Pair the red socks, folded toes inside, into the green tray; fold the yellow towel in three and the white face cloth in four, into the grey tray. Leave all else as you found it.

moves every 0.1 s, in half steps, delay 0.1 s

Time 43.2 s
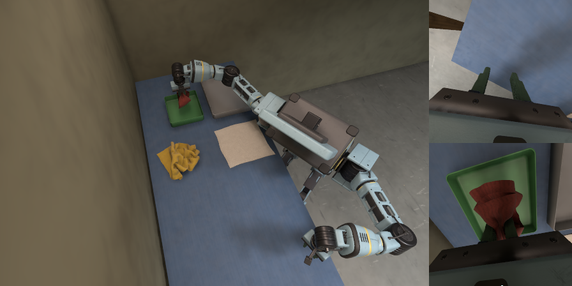C556 R440813549500600500596500526016e515773554 L593803316500600500441500581045e668769318

hold
R499530484
R500562470500498500500
R500576470
R500574479
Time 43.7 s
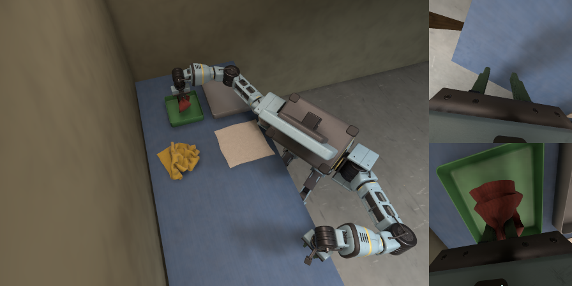C556 R440823545500600500596500527016e516773554 L593803316500600500441500581045e668769318

R499568487
R500558494e501512501
R500546500
R499536499500500500526
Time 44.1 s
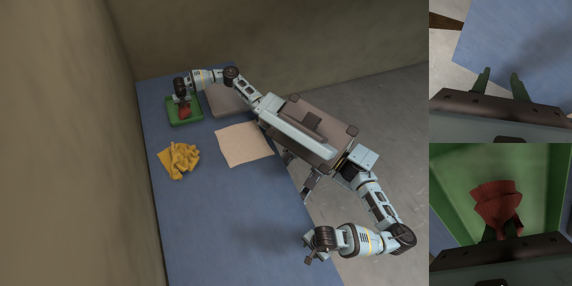C556 R440836543500600500596500527016e516775554 L593803316500600500441500581045e668769318

R500520500
R500506500
hold
R500500500500498500524
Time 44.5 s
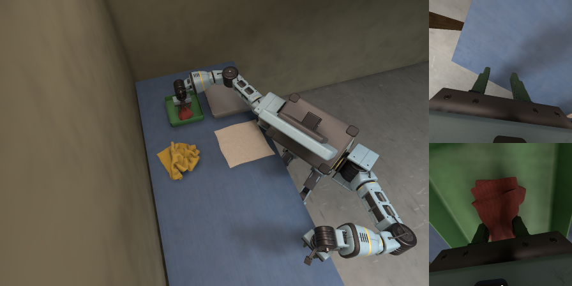C556 R440839543500600500596500527042e516775554 L593803316500600500441500581045e668769318

R500498500
R500498500500500500534
R500496500
R500494500500500500530
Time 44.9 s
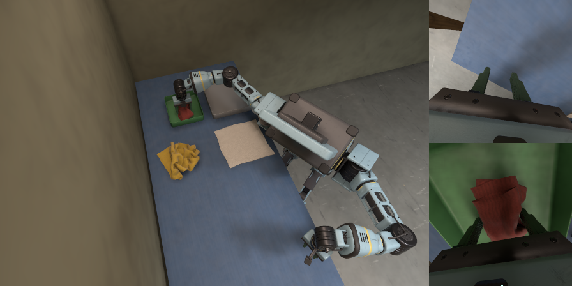C556 R440839543500600500596500527087e516775554 L593803316500600500441500581045e668769318

R500492500
R500490500
R500480500
R500466500500498500500
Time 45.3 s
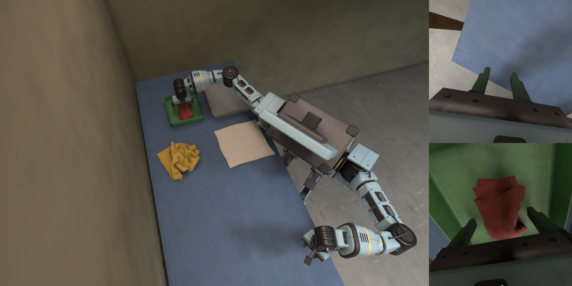C556 R440836543500600500596500528110e516775554 L593803316500600500441500581045e668769318

R503436500500486503500
R504410496501474507490
R513412475501466510500e515494511
R521432449500464508500e515500511
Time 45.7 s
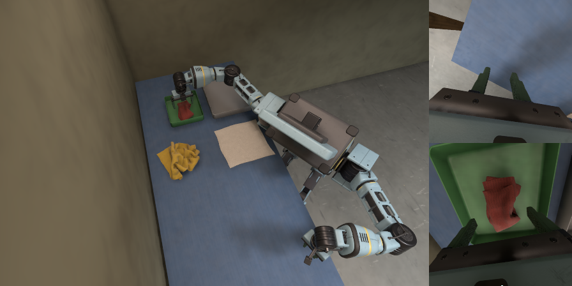C556 R441820541496600500590504543100e518773556 L593803316500600500441500581045e668769318

R528460424500464508500e514500509
R536482408500464508500e512498508
R541492399500466508500e511498506
R542494397500468508500e501502501
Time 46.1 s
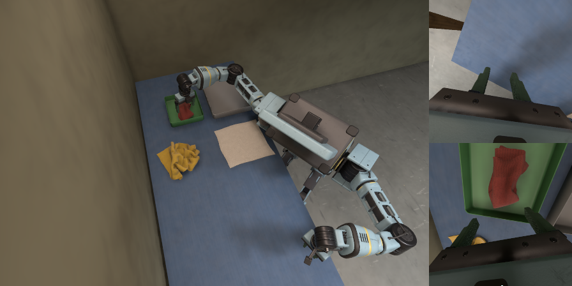C556 R448814522489599498575509565100e522773557 L593803316500600500441500581045e668769318

R541496396501468507500e490506495
R541498396501466507500e482506489
R541498396498466507500e481504488
R539496397498468507500e474506483 L500500500501502501500
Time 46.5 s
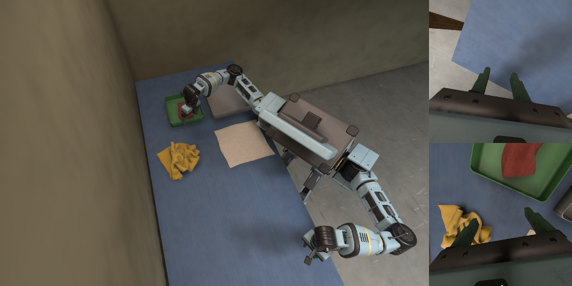C556 R456813500484599495557513581100e519774556 L593803316500600500441500581045e668769318

R541496396498466507500e464510475 L497496500501510507500
R541498396501466507500 L493494498502520511500
R541496396500466508500 L492492500503528516500
R541496396498468507500 L490492498505530520500
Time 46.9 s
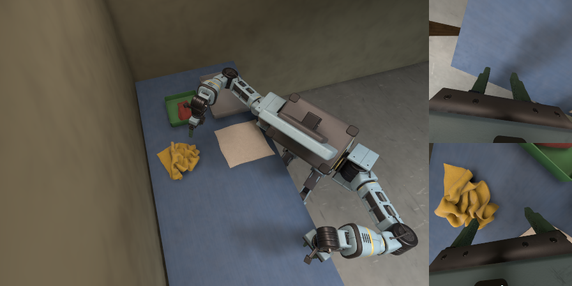C556 R464812481481598492537515592100e513775552 L592802316494600502450496587045e669769319

R541496396498468507500 L490492498505532520500
R542498397501466507500 L489492499505532520500
R541498396501466507500 L489492499505532520500e517504504
R541496396500466508500 L492492500503530519500
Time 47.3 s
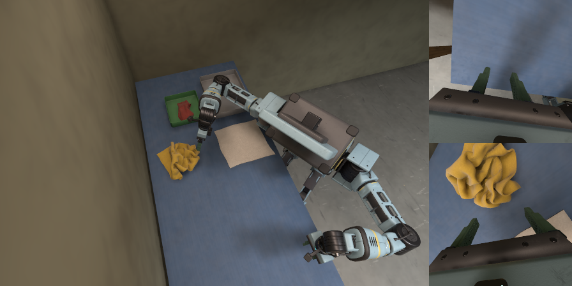C556 R472811458478597487512516598100e500778540 L590801315481598508473487595045e673772319

R541494396500466508500 L492492500503530519500
R542496397500468508500e450514402 L492492500506532519500
R542496395498468507500 L490492498505532520500
R542496395498466507500 L490492498505532520500
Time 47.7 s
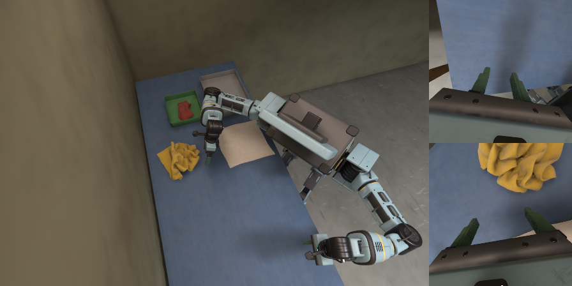C556 R481811436476595481487516598100e488783521 L588799315470594517499481598045e676773319

R541496396500466508500 L489490499505532520500
R541496396500466508500 L489490499505532520500
R541496396500466508500 L489492499503532519500
R541496396500466508500 L490492498503530519500e496504498
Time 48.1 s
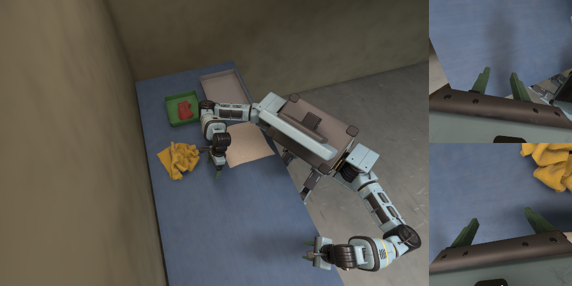C556 R490810413476594475461515591100e481785499 L586797315462588528525480595045e676776319

R542496397500468508500 L490492501506530519500e493504498
R544496396500468508500 L490492501506532519500e489504497
R542496395500466508500e514492404 L489492499505532520500e485508495
R541496396498466507500 L490492498505532520500
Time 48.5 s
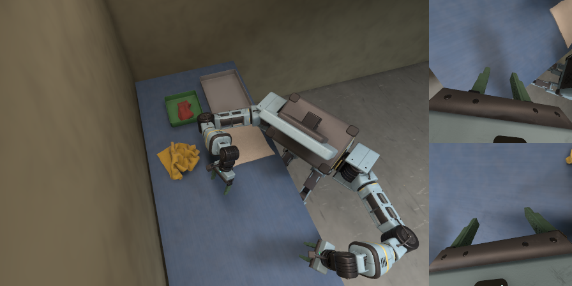C556 R499809391477593470440511579100e481785476 L584795315459582541549482585045e674777319

R541494396498466507500 L492490500505532520500
R542498397500466508500 L490492501503530519500
R541496396500466508500 L490492498503530519500
R542496397500466508500 L489492499505532520500
